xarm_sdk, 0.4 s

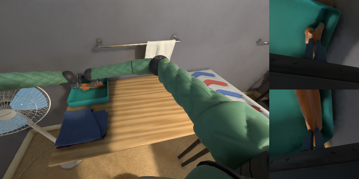R 936 178 883, 55 0 -84, 84 0 55, 7. L 936 332 883, 55 0 -84, 84 -1 55, 7. Base. Camera 149 -12 1494, 71 -15 -69, -21 -98 1
right.set_servo_cartesian([935.6, 177.5, 882.7, 146.9, 0.1, 89.7])
right.set_gripper_position(54)
left.set_servo_cartesian([936.3, 331.6, 882.8, 146.8, 0.0, 89.6])
left.set_gripper_position(56)
base.move(0.0, 0.0, 0.0)

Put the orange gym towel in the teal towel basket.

right.set_servo_cartesian([910.6, 177.8, 866.4, 151.2, 0.2, 89.8])
right.set_gripper_position(34)
left.set_servo_cartesian([910.6, 331.5, 865.7, 151.0, -0.2, 89.5])
left.set_gripper_position(37)
base.move(0.0, -0.1, 0.0)
